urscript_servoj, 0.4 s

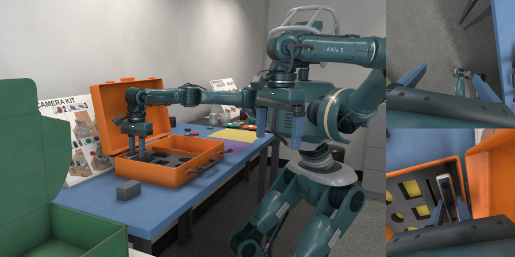R joints 94 19 -88 46 -90 95 -7, 624 -195 65, 0 -1 -100, 56 -83 1, 29. L joints -30 134 38 85 127 -92 21, 461 352 229, 0 0 -100, 0 -100 0, 110. Torso joints 274. Base. Camera 1002 941 417, -46 -86 -21, -88 47 1
servoj([1.6335, 0.3335, -1.5370, 0.8075, -1.5729, 1.6566, -0.1242]) # right
rq_move(189) # right
servoj([-0.5263, 2.3357, 0.6557, 1.4853, 2.2113, -1.6038, 0.3665]) # left
rq_move(0) # left
set_torso([0.274])
set_base([0.000, 0.000, 0.0000])

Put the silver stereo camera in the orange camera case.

servoj([1.6186, 0.3363, -1.5401, 0.8138, -1.5775, 1.6413, -0.1212]) # right
rq_move(207) # right
set_base([0.000, 0.000, -0.0002])
